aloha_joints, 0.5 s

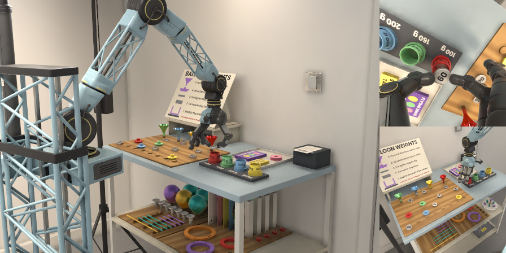R joints 35 29 17 109 -12 44 -110, 636 -219 86, 0 0 -100, -16 99 0, 27, tips 0 -27 158, 30 94 176, 0 23 160, -30 95 176. Torso joints 451. Camera -1037 -1295 584, 79 57 -20, 58 -81 -1
[0.603, 0.506, 0.301, 1.907, -0.207, 0.761, -1.918, 0.18, 0.000, -0.027, 0.158, 0.030, 0.094, 0.176, 0.000, 0.023, 0.160, -0.030, 0.095, 0.176, 0.451]

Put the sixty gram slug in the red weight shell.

[0.596, 0.524, 0.294, 1.906, -0.217, 0.744, -1.910, 0.08, 0.000, -0.021, 0.155, 0.030, 0.094, 0.176, 0.000, 0.013, 0.156, -0.030, 0.095, 0.176, 0.451]
